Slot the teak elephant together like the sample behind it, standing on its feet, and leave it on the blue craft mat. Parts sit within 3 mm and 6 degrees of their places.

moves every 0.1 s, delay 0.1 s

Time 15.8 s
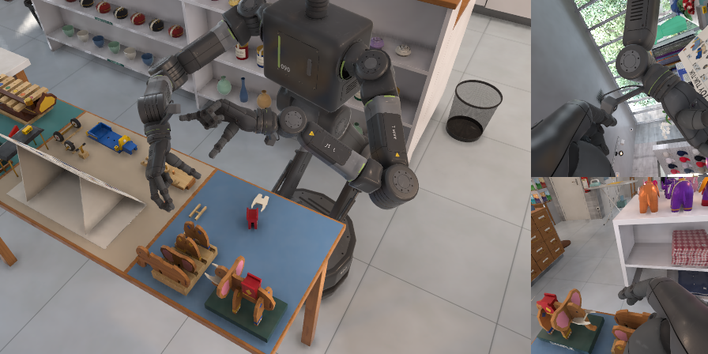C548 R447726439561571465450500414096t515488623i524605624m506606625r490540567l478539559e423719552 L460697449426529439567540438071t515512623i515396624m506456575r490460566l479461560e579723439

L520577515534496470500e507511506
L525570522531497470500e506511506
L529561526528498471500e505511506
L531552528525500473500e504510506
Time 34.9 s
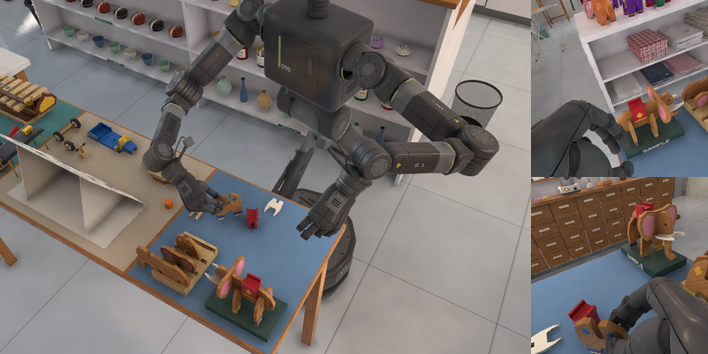C548 R466767462568571518526499403004t515536624i524554626m505555625r490542556l478542551e433736554 L523725411467593519550500587012t515466622i523440624m506438624r490460563l479461557e623701450

Lr500500502l500500502
Lr500500501l500500501
hold
hold
R500503501502503499500
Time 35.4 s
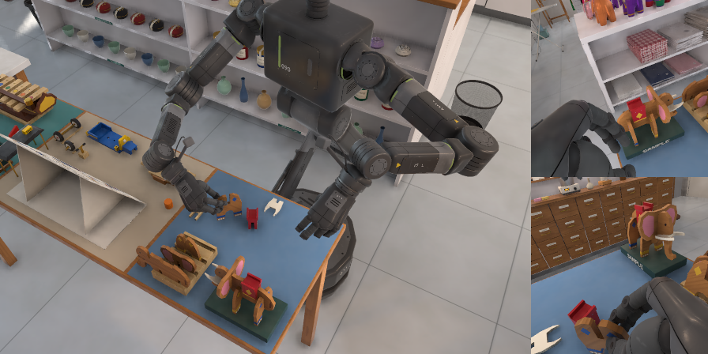C548 R466767462568571518526499403004t515536624i524554626m505555625r490542556l478542551e433736554 L523725412467593519550500587021t515471625i523436625m506436625r490460566l479461559e623701449

R501507501504505498500
R501508501504504498500
R500506501t502514495i498493497m500495497
R500503501t501505499i499498499m500498499
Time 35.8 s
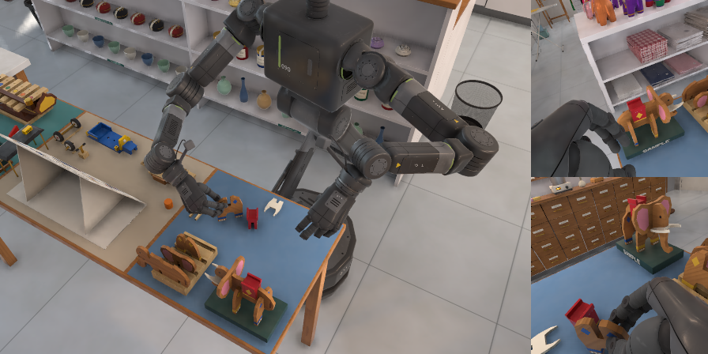C548 R466770462570569518521503402004t515536624i524554626m506555625r490542556l478542551e433737554 L523725412467593519550500587021t515471625i523436625m506436625r490460566l479461559e623701449

R501501502t500499500i500501500m500501500
R500500502t500498500i500501500m500501500
Rt500498500i500502500m500502500
Rt500498500i500502500m500502500
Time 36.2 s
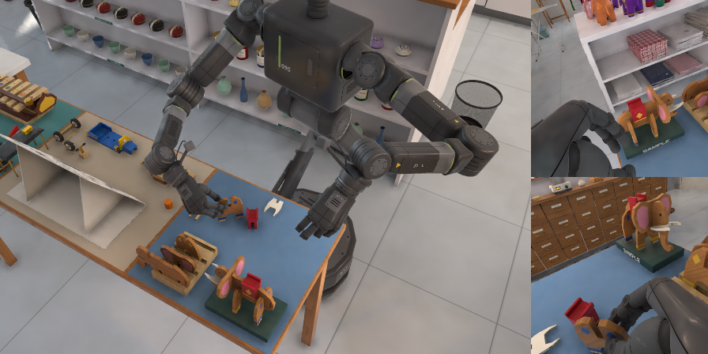C548 R466770462570569518521503402008t515533625i524556626m506557625r490542556l478542551e434737554 L523725412467593519550500587021t515471625i523436625m506436625r490460566l479461559e623701449

Rt500495500i500507500m500506500r500499501l500499501
Rt500494500i500509500m500508500r500497503l500500503
Rt500496500r500498506l500499504
Rl501498506
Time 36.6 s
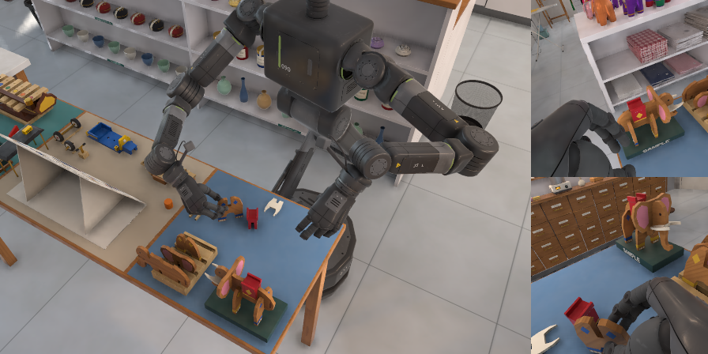C548 R466770462570569518521503402021t515528625i524564626m506565625r490540559l478542553e434737554 L523725412467593519550500587021t515471625i523436625m506436625r490460566l479461559e623701449

hold
R496494500r500500502l500499502
R490485498m501500500r500500502l500500502
R485478497r500500502
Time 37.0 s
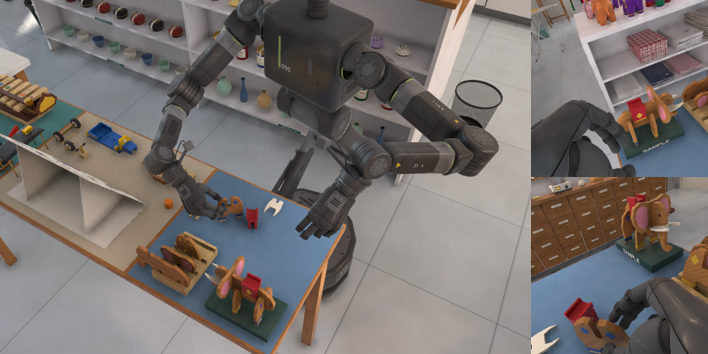C548 R465768462570569518521503402023t515527625i524566626m506566625r490540563l478540558e433736554 L523725412467593519550500587021t515471625i523436625m506436625r490460566l479461559e623701449

R482474496499501500500r500500502e491484495
R482473493499504500500t500501500i500499500m500499500r500500502
R483472489499508500500l501499501
R483478485500513501500
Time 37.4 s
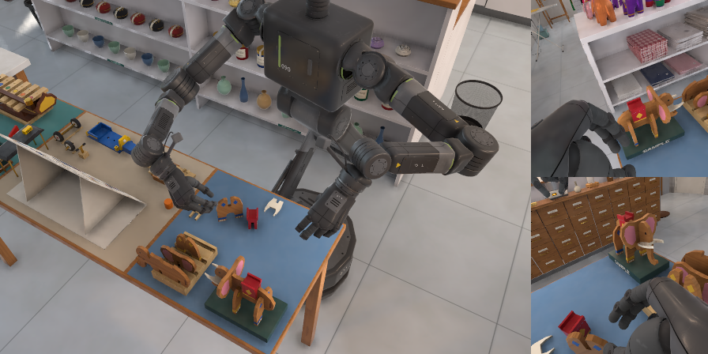C548 R458758458571569513516502401022t515528625i524565626m507565625r490540565l478540559e430730552 L523725412467593519550500587021t515471625i523436625m506436625r490460566l479461559e623701449

R482487480500517502500
R482496478499519502500
R481499477499519502500
R481499478499519502500
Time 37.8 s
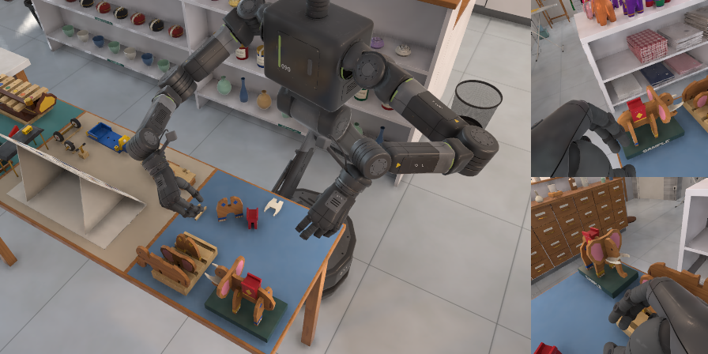C548 R450755448571571495491502400021t515528625i524565626m506565625r490540566l479539560e429729552 L523725412467593519550500587021t515471625i523436625m506436625r490460566l479461559e623701449

R481499477499519503500
R482499477499519503500
R482498478499519502500
R482499479499518502500e500492493
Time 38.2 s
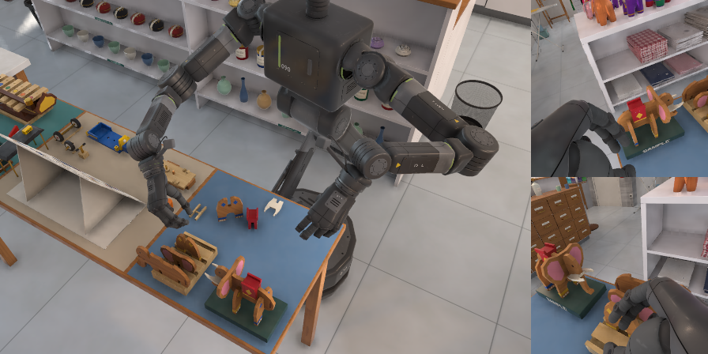C548 R442755438565573477465501406021t515528625i524565626m506565625r490540566l479539560e429727550 L523725412467593519550500587021t515471625i523436625m506436625r490460566l479461559e623701449

R484499481500516502500e500492492
R489498486500512502500e501494493
hold
R498498500499502501500
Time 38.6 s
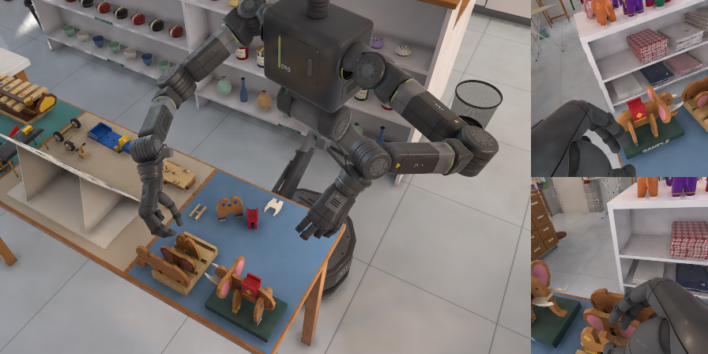C548 R437755431558574466450500413021t515528625i524565626m506565625r490540566l479539560e429725547 L523725411467593519550500587021t515471625i523436625m506436625r490460566l479461559e623701449

hold
hold
R500509501
R501518501
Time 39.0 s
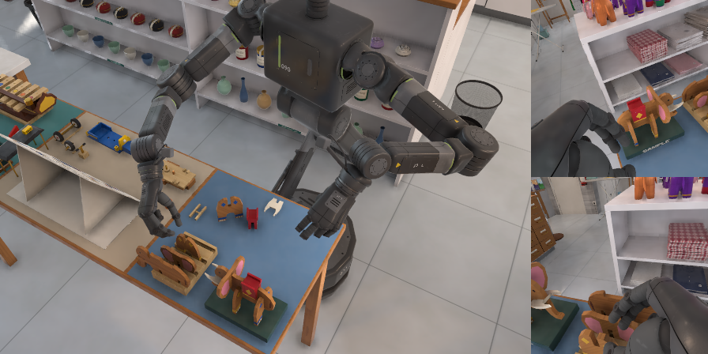C548 R437756431558574466450499413021t515528625i524565626m506565625r490540566l479539560e429725548 L523725412467593519550500587021t515471625i523436625m506436625r490460566l479461559e623701449

R503520500
R505515498t500503500i500496500m500498500
R507512497500500500500t500505500i500494500m500495500
R508509498t500506500i500494500
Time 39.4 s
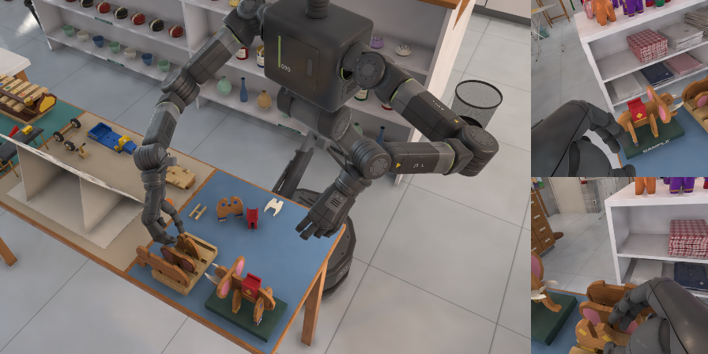C548 R439763430558574466450499413016t515531625i524562626m506563625r490540566l479539560e432729546 L523725412467593519550500587021t515471625i523436625m506436625r490460566l479461559e623701449

R505505499t500505500i500493500m500495500
Rt500505500i500494500m500495500
R500499501t500505499i500493499m500495500
Rt500500499i499498499m500495500
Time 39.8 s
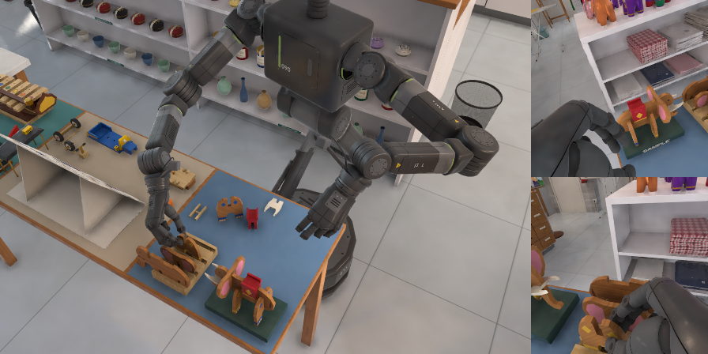C548 R440765430558574466450499413006t515535625i525556626m506557625r490540566l479539560e433729546 L523725412467593519550500587021t515471625i523436625m506436625r490460566l479461559e623701449

Rt500503499i499497499m500499500
Rt501510497i498495498m500498498r500500499l500500499
Rt502518495i498492498m499496497r500500497l500500497
Rt502520493i498490496m499493496l501500497
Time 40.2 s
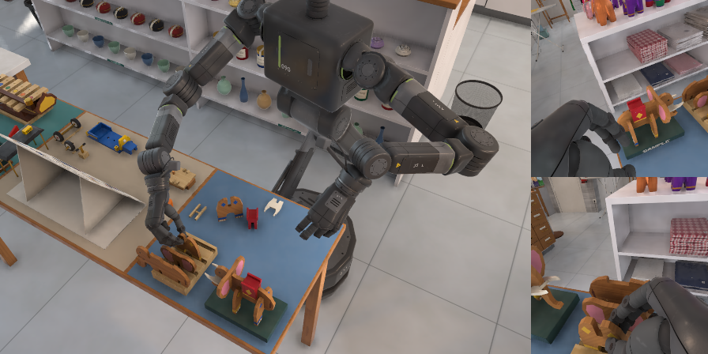C548 R440765430558574466450499413005t515536624i524555626m507556625r490540565l479539559e433729546 L523725412467593519550500587021t515471625i523436625m506436625r490460566l479461559e623701449

Rr500500497
R500493501i497489496r500500497l501501497 L493501501
R500483501 L481506501
R500471502500499500500i497489496r500500497 L467511500
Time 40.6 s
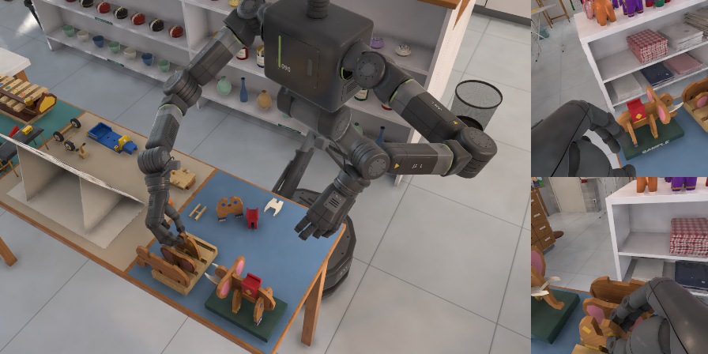C548 R440762430558574466450499413004t515537624i524555626m506556625r491540561l479540555e432728546 L520726411467593519550500587021t515471625i523436625m506436625r490460566l479461559e619705448

R500464504t502517494r500500497l500500498 L455515499
R501457508500497500500 L449517499
R505451513500494500500r499501498l500500498e485479506 L447517500
R510454523500489500500 L448517500
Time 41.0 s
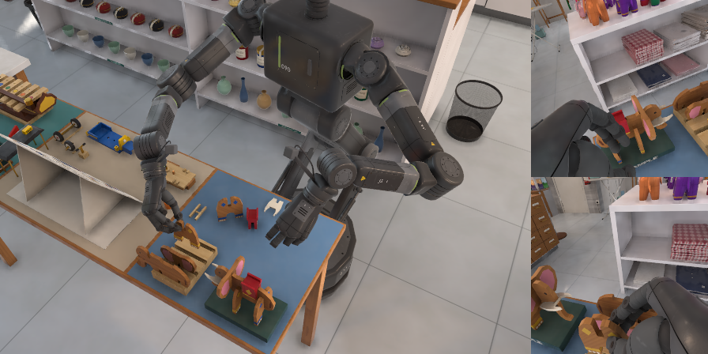C548 R441746432559574469454499411004t514536624i524555626m506556625r490540558l479540553e428722548 L500733410468593520550499586021t515471625i523436625m506435625r490460566l479461559e599718441

R517467537500483500500 L448517499
R521483547500478499500r500501499l500501499 L449518499499500500500
R523492552500475499500 L448518499
R524498552500474499500 L448518499
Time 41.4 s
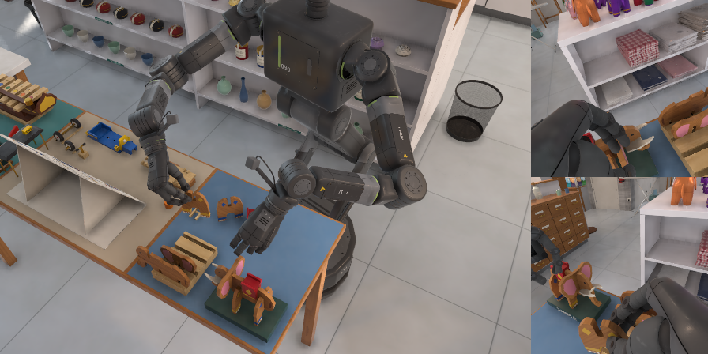C548 R449737449565574486479499402004t514536624i524555626m506556625r490541557l479541552e422721557 L479741410468593520551499586021t515471625i523436625m506435625r490460566l479461559e579725440

R524500552501474500500r500501499l500501499 L448518498
R524507550501475500500 L448518498
R522518547500477499500e498511519 L449518498
R518533538500482499500r499502499 L450518498
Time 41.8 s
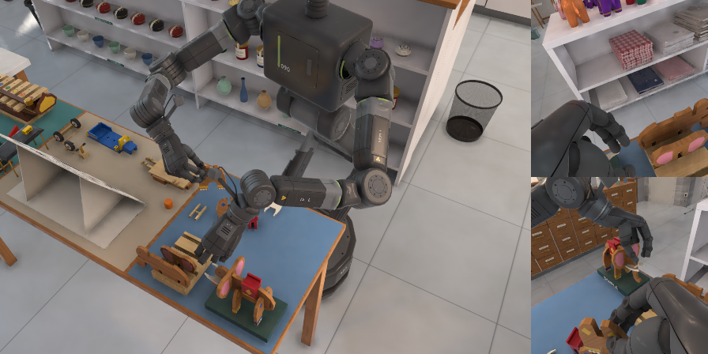C548 R458740470566575508513500401004t514536624i524555626m506556625r490542556l478542551e420725565 L457748409468593519551499586021t515471625i523436625m506435625r490460566l479461559e558727442

R512546525500488499500 L449518498499500501500
R507551514501493499500 L455515498
R504547507501496499500 L465512498
R503538504500498500500 L479508498
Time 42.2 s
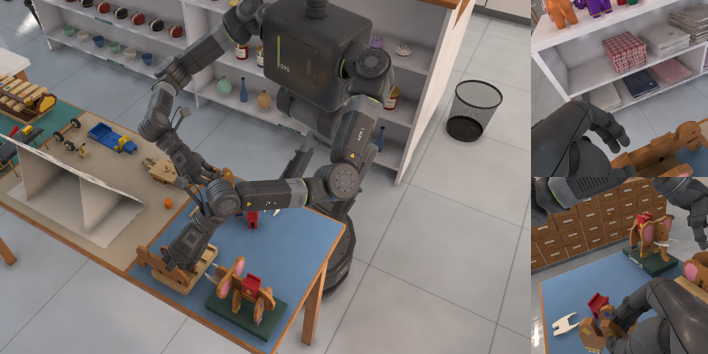C548 R461759477565574517525500403004t514536624i524555626m506556625r489543556l478542551e424733570 L439755408468593519551500586021t515471625i523436625m506435625r490460566l479461559e541725447

R503528502 L492503499
R502517501 L500499500
R501508501
hold
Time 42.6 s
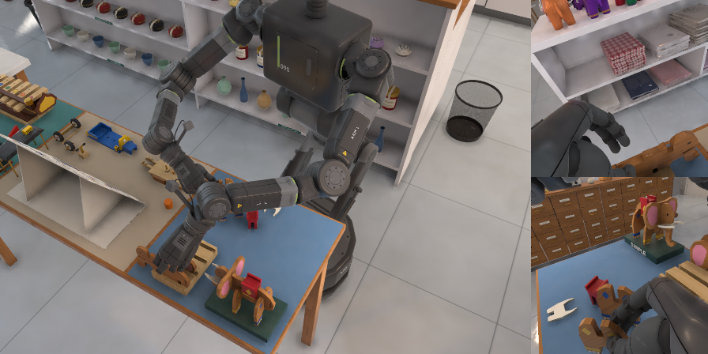C548 R462768478565574517525500403004t514536624i524555626m506556625r489543556l478542551e426737570 L436756408468593519551500586021t515471625i523436625m506435625r490460566l479461559e538724448

hold
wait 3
L502499500
L502499499
hold
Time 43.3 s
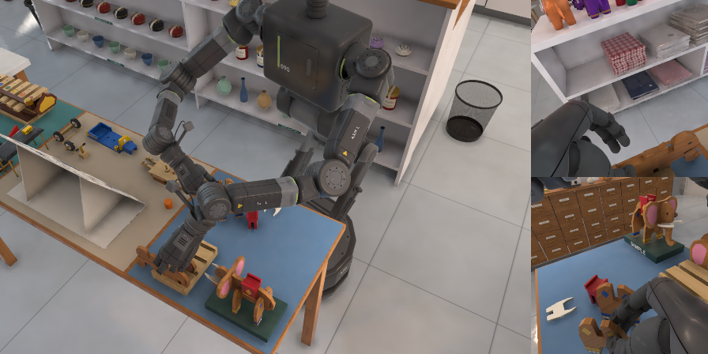C548 R462768478565574517525500403004t514536624i524555626m506556625r489543556l478542551e426737570 L437756407467593519551500586021t515471625i523436625m506435625r490460566l479461559e538724448

hold
hold
R501503501501503499500t503519493i498489495m500492496 L501508501
R502507502502507497500t503520492 L500518501500499500500e499504503
R502508502502506497500m499491496 L499523502e498505504
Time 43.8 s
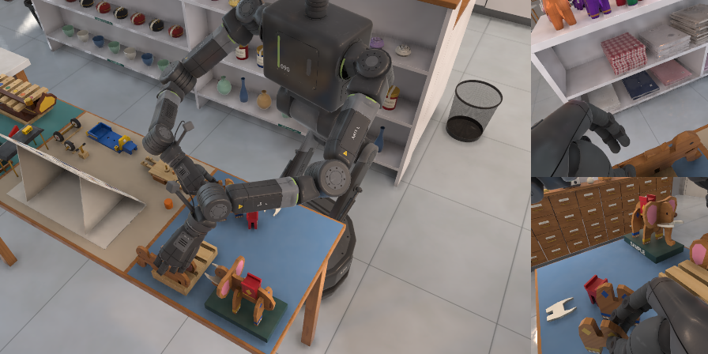C548 R462769478566573516523501403003t514536624i524554626m507556625r489543556l478542551e426738572 L437758407467593519551500586021t515471625i523436625m506435625r490460566l479461559e538725448

R501505501t502515495i498492497m499493497 L497518503t500496500i500503500m500503500
R501503500t501505499i499497499m500498499 L497514503t500494500i500505500m500505500
Rt500499500i500501500m501500500 L497511503t500494500m500506500
R501500501500501500500t500499500m500501500 L498506503t500495500i500505500m500506500
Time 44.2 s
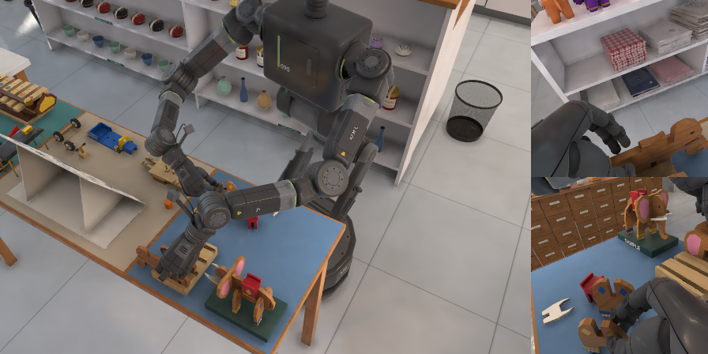C548 R462771478569571514519501402005t515536625i525555626m507556625r489543556l478542551e427739572 L435766408467593519550500587013t515467625i523439625m506439626r490460566l479461559e537727450

Rt500498500i499502500m500502500 Lt500495500i500505500m500506500
R500499501500500500500t500498500i499502500m500503500 Lt500495500i500505500m500506500
Rt500495500i499507500m500506500r500499501l500499501 Lt500500499i500506500m500501500
Rt500494500i500510500m500507500 L501500500t500493498i500502499m500503498
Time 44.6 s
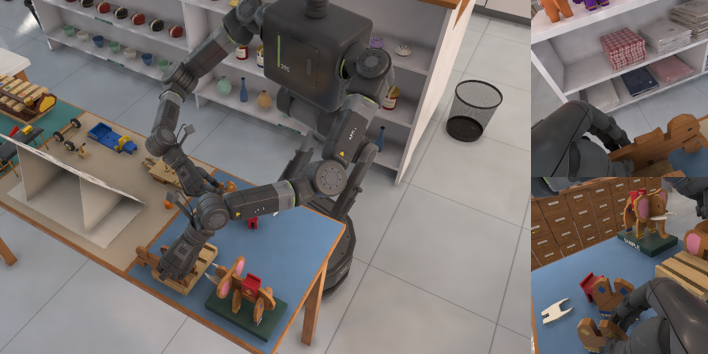C548 R462771478569571514518502402010t514533625i524557626m507559625r489543556l478542551e427739572 L435767408467593518550500587006t515465625i524444626m506444627r490460566l479461559e537727450

Ri500508500r500498506l501498505 Lt501485494i499505497m500506496r500499498l500499498
Rr500499504l501499504 Lt502477492i498507496m499509495r500500497l501500497
Rr500499507l500500505 Lt502477491i498508496r500500497l501499497
Rl501499504 Lt502479492i498509497r500500497l501499498
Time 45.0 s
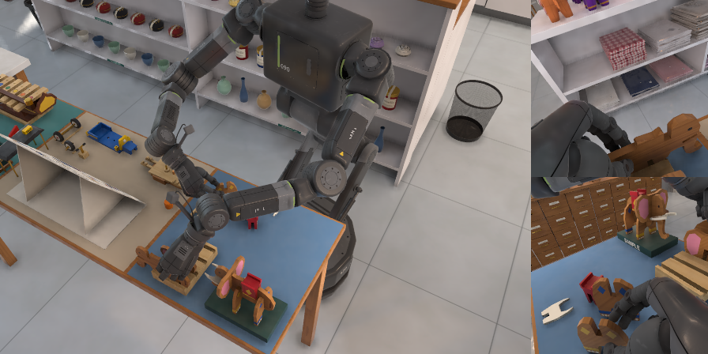C548 R462771478569571514518502402023t514528625i524566626m507565625r490541560l478540555e427739572 L435767408467593519550500587004t515463624i524444625m506444625r490460564l479461557e537727450

Rr500499505l501499504 Lm500510495r500500497l501500498
Rr500500502 Lm500510495r500500497l500500498
R502499500r500500501 Li498510496r500500497l500500498
hold
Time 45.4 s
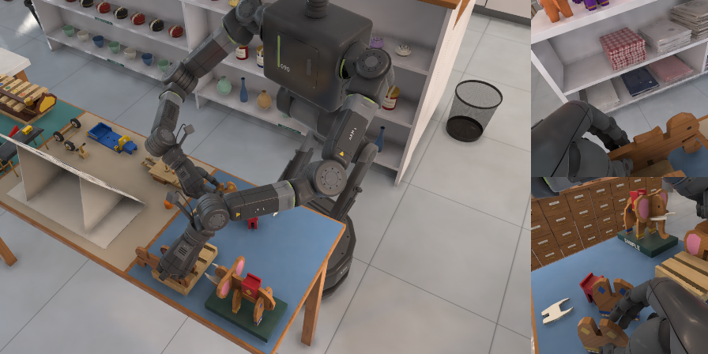C548 R462771478569571514519502402023t514528625i524566626m507566625r490541566l479539559e427739572 L435767408467593519550500587004t515463624i523444625m507444625r490460560l479460555e537727450

Lr500499497l500499498
hold
hold
Lr500499499l500499498
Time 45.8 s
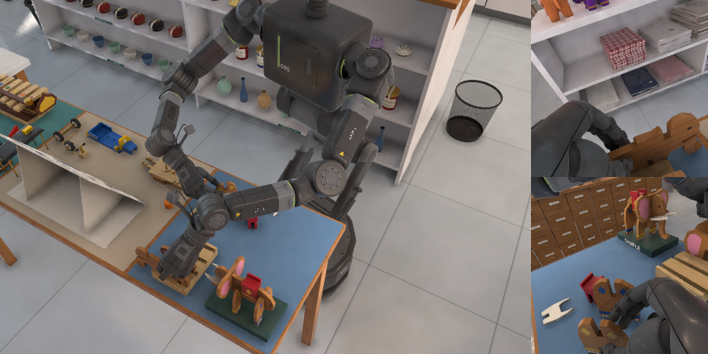C548 R463771478569571514519502402023t514528625i524566626m507566625r490541566l479539560e427739572 L435767408467593519550500587004t515463624i523444625m507444625r490459557l479459552e537727450

R499497500 L501496501
R493489499 L501487501
R486480499500501500500 L501476501r499499499
R480476503500505500500 L502467503
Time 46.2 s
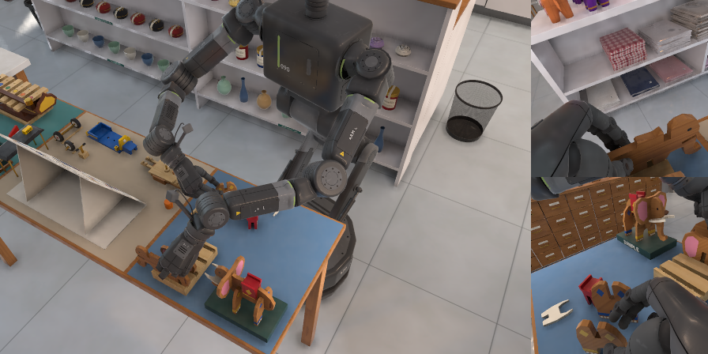C548 R460768478569571514518502402023t514528625i524566626m507566625r490541566l479539560e426737572 L435763408467593518550500587004t515463624i523444625m507444625r490458556l478458551e537726450

R476478509500511500500 L503462507500502500500
R474488521499519500500e488492544 L507455513499505500500
R474497531499526500500 L511453521499508499500
R474502537499530500500 L518464534499512499500
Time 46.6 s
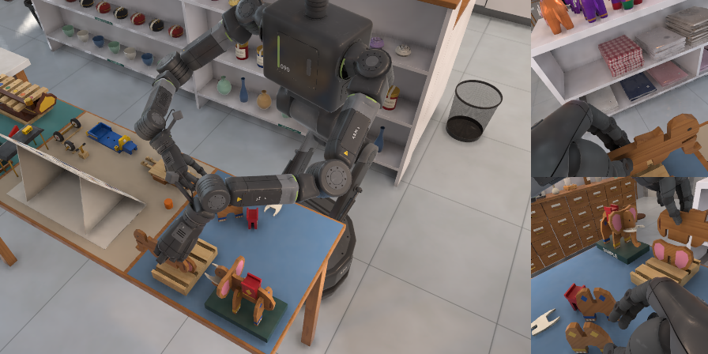C548 R449762484570572496494501400023t514528625i524566626m507566625r490541566l479539560e421733588 L437747413469593519555501584004t515463624i523444625m507444625r490457556l478458551e540722446

R476502536499530499500 L523481545499516499500e526505491
R480502531499526499500 L527494549499518499500
R485501524500521500500 L528498549499519499500
R492500512500512500500 L527500550500519498500
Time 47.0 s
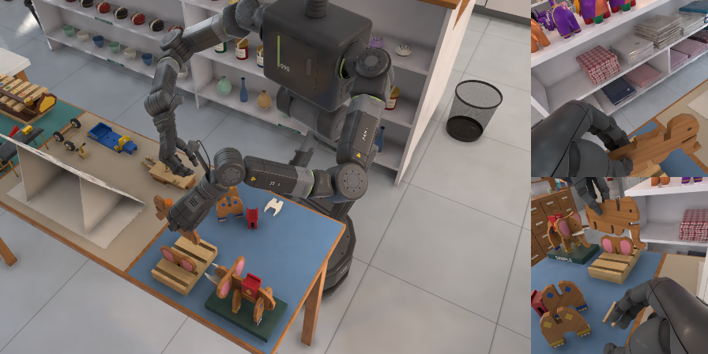C548 R440763496564571470458500409023t514528625i524566626m507566625r490541566l479539560e422728611 L447742432475594523573502569004t515463624i523444625m507444625r490457556l478458551e551726443

L527500550500519498500
L527500551500520498500
R501499500 L528501551499520499500
L527500552499519499500
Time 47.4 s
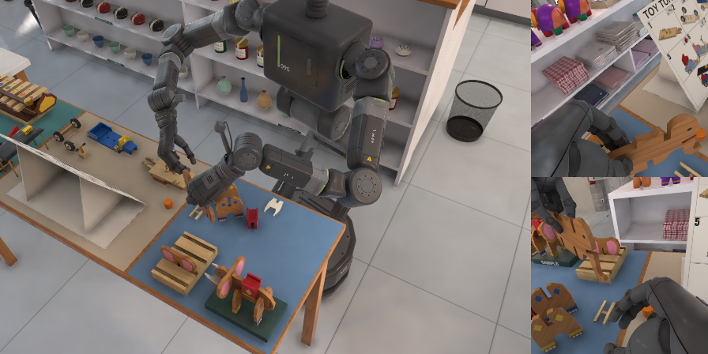C548 R439764497563571468454500411023t514528625i524566626m507566625r490541566l479539560e422728613 L458742452484595527588501547004t515463624i523444625m507444625r490457556l478458551e560729443

L527500551499518499500
L524501546500517498500
L519504536500514499500e509502500
L512511522500509499500
